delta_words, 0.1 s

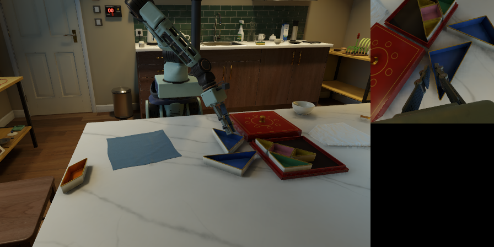R 185 432 939, 43 83 -35, -56 -6 -83, 17. Base. Camera 477, 0 40 92, 100 0 0

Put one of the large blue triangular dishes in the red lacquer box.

R right 6 down 11 near 5 tipaway 0 B500500500
